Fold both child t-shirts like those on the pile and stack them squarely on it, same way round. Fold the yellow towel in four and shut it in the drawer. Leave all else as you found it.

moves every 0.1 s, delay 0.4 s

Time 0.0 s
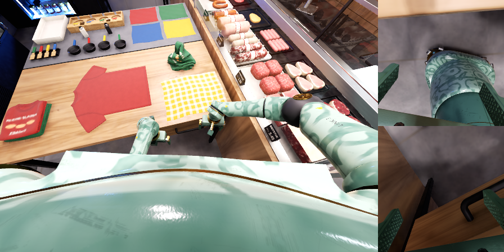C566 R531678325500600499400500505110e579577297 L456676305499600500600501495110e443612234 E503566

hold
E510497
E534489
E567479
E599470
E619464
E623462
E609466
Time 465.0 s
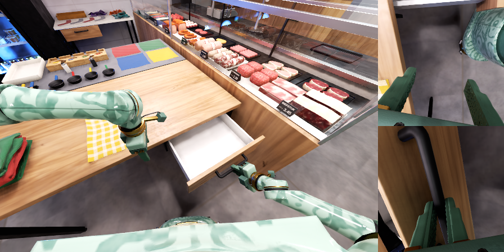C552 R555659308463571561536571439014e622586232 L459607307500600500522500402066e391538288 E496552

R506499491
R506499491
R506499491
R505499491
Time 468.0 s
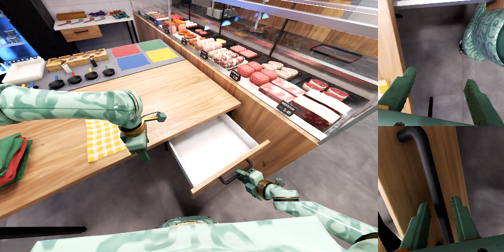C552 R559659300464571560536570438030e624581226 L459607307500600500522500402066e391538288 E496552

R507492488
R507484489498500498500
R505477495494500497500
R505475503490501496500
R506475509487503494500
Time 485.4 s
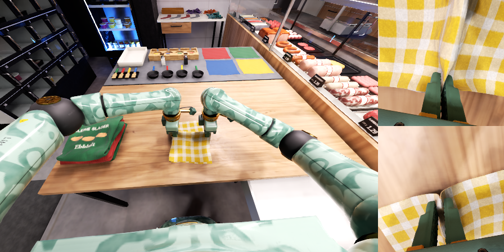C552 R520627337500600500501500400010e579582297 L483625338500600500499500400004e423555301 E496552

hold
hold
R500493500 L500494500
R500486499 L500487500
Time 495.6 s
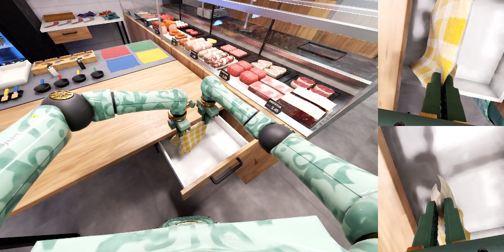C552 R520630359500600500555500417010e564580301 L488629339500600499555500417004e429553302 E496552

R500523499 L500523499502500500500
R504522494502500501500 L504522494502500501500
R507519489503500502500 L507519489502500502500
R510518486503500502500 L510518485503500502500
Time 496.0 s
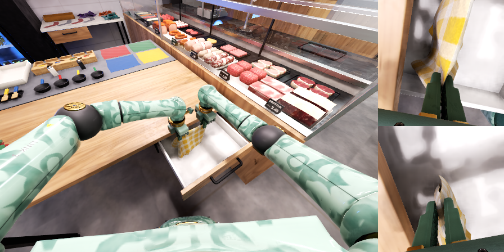C552 R519641361500600500555500417010e559581301 L487640341500600500555500417004e432560301 E496552

R510517485503500501500 L510517484503500501500
R509518485502500501500 L509517485502500501500
R509518485502500501500 L509518485502500501500
R510517485502500502500 L510518485502500501500e510507497
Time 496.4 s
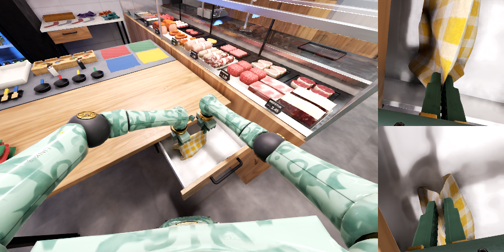C552 R521651358498600503555503417010e561585297 L489650339498600503555504417004e435566299 E496552

R511517485 L510516484502500502500
R510517484501500501500 L510516484
R510516484502500501500 L510516483502500501500
R511516484502500501500 L510515483502500501500
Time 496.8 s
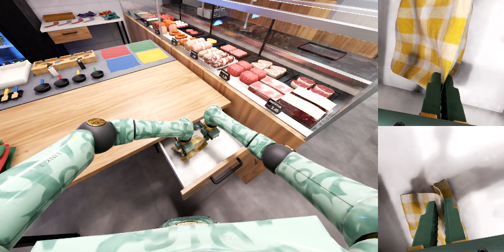C552 R525659351496600506555507417010e569592291 L493658332496600506555507417004e438570297 E496552

R512515483502500501500 L511515483502500501500
R511514484502500501500 L510514484502500501500
R509511486502500501500 L509511485501500501500
R506507490 L506507489501500501500
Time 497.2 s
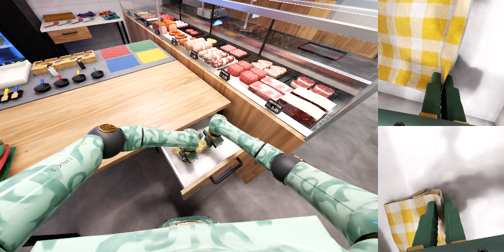C552 R529666344494599509555511417010e576596284 L498666325494599509555511417004e443574295 E496552

R504504495 L503503495
hold
hold
hold
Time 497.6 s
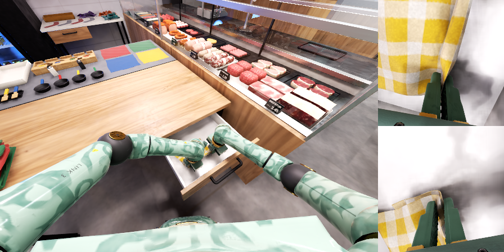C552 R534672338493599512555514418010e582599278 L502671319493599511555513417004e447578293 E496552

L499500499
hold
hold
R501500500
hold
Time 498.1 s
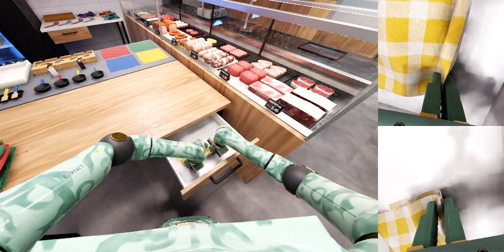C552 R534673337493599511555514418010e583600277 L503672318492599512555514417004e448579292 E496552

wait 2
R498495503 L498495503499500500500
R495489507499500499500 L495490507498500499500
R492483511498500499500 L492485511498500498500
R490480513497500499500 L490481513498499498500
R490479515497500498500 L489479515498499499500
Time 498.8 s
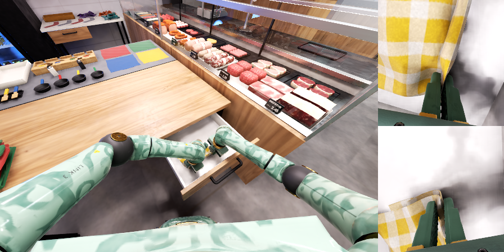C552 R534673337493599511555514418010e583600277 L503672318492599512555514417004e448579292 E496552

R490478516498501498500 L489479516497500499500
R490478516499501499500 L489479516
R489478516499500499500 L489479516499500499500
R490478516498500499500 L489478516499500499500
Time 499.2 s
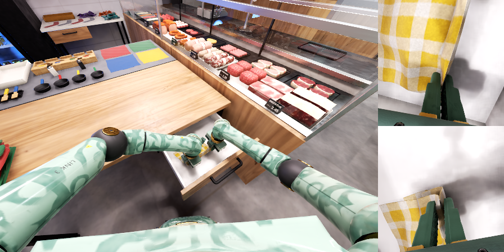C552 R531666341494599509555511417010e580597282 L500665322495599509555510417004e443575295 E496552

R490478515 L489478515498500499500
R490478515 L489478515
R490476515500500499500 L490477515e494483506
R490476514 L490477514
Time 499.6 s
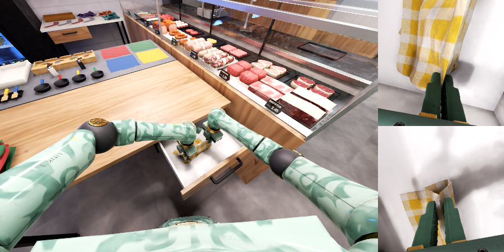C552 R527657349496600506555507417010e573593289 L495656329496600506555507417004e438570298 E496552

R492477513 L491477513
R494480510 L493481510
R495485507 L495486507
L498492503
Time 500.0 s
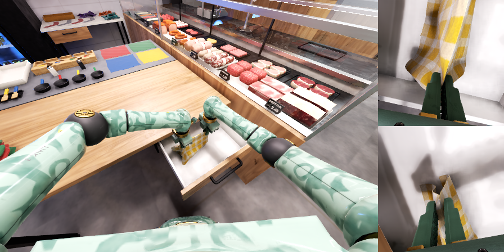C552 R522647356497600504555505417010e567587295 L490646336497600504555505417004e434563300 E496552

R500498501
hold
hold
R500499499
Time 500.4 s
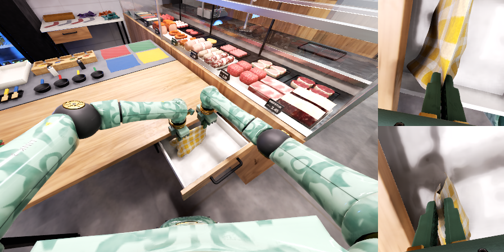C552 R519639360497600504555505417010e563583299 L487638341497600504555505417004e431558301 E496552

hold
hold
hold
hold
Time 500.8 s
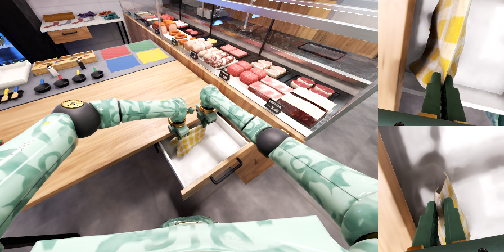C552 R519638361497600504555505416010e563582299 L487637341497600504555505417004e431558301 E496552

hold
hold
hold
hold
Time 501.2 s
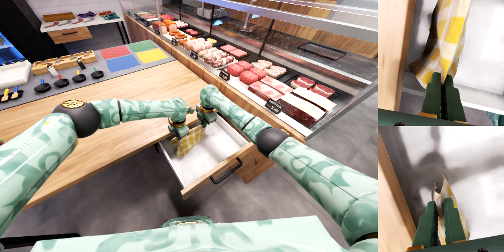C552 R519638360497600504555505417010e563582299 L487638341497600504555505417004e431558301 E496552

hold
hold
hold
hold
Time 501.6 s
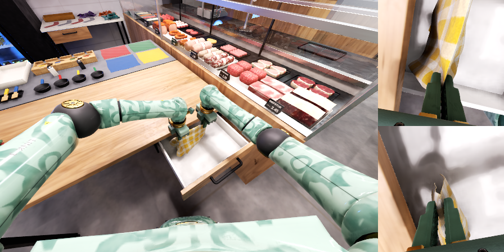C552 R519638360497600504555505416010e563582299 L487638341497600504555505417004e431558301 E496552

hold
hold
hold
hold
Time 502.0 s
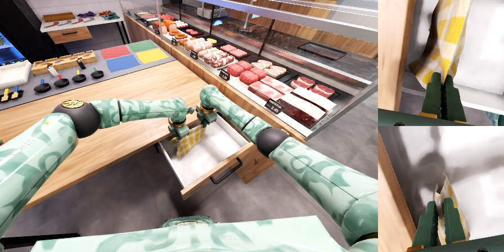C552 R519638360497600504555505416010e563582299 L487638341497600504555505417004e431558301 E496552

hold
hold
hold
hold
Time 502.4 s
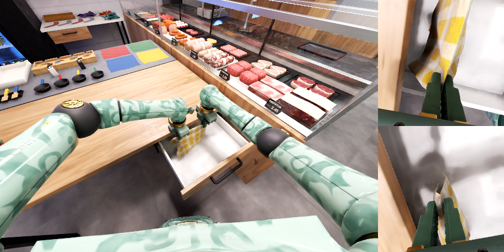C552 R519638360497600504555505416010e563582299 L487638341497600504555505417004e431558301 E496552

hold
hold
hold
hold
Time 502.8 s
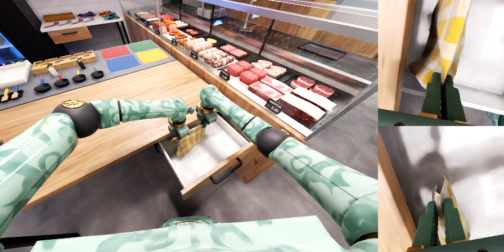C552 R519638360497600504555505416010e563582299 L487638341497600504555505417004e431558301 E496552

hold
hold
hold
hold
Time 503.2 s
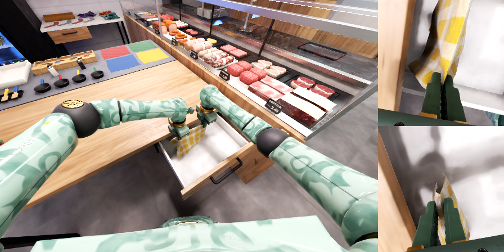C552 R519638360497600504555505416010e563582299 L487638341497600504555505417004e431558301 E496552

hold
hold
hold
hold
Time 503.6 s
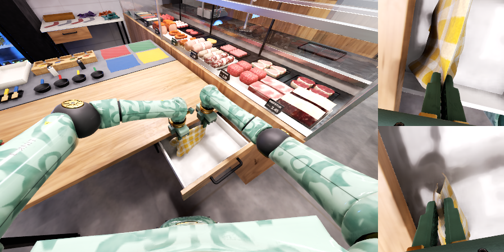C552 R519638360497600504555505416010e563582299 L487638341497600504555505417004e431558301 E496552

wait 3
R500500500 L499499500
R499502502 L498502502
R497504503501500501500 L497505503501499501500
R496508504502499501500 L497508504502499502500
R496511504502499501500 L497511505503500502500
R498513502502500501500 L498513502
R501514499 L500514499
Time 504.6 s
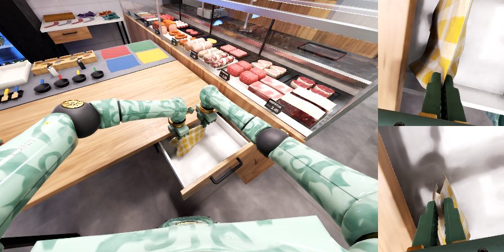C552 R519639361497600504555505416010e562582300 L486638342497600504555505417004e431558301 E496552

R503512495 L503512495
R505510492 L505510492
R507507490499500500500 L506507490500500499500
R507504489 L507504488499500499500
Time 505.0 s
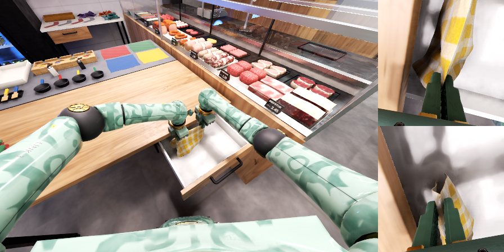C552 R517644363495600507555508417010e560583299 L485643343495600507555509417004e433561301 E496552

R508503488499500499500 L507503487
R508504487 L508504487499499500500
R508506487 L508505488
R508506489499500500500 L508506488499500499500
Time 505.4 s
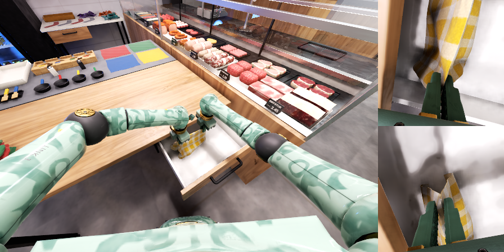C552 R519648360495600507555508417010e563586297 L487648341496600507555508417004e434564300 E496552

R508507489 L508507488
R507507489499500499500 L507508489
R507508489 L506508489499500500500
R507509490 L506508490
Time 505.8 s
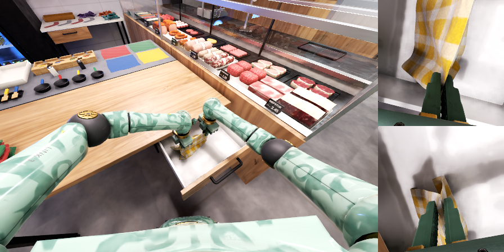C552 R523651354496600506555507417010e568589293 L491650335496600506556507417004e435566299 E496552

R506509490 L506509490499500499500
R506509490499500499500 L506510490
R506510491 L506509490
R506511491 L506510490
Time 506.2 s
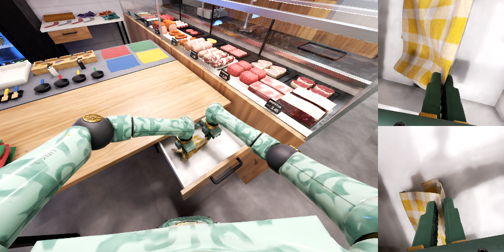C552 R526654349497600504556505417010e572592290 L494653330497600505556506417004e437568298 E496552

R506510491499500500500 L506510491499500500500
R506510491 L506510491
R506510491 L506510490
R506510491500500499500 L505510491500500499500
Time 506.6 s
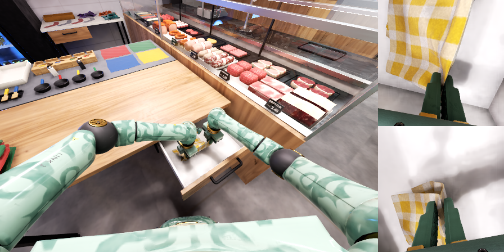C552 R529659345498600503556504417010e575594287 L497658326498600504556504417004e439571297 E496552

R506510491 L505510492
R505511491 L505511491499500500500e507505497
R506511492499500500500 L506511491499500500500e507504497
R506511491 L506510491499500499500
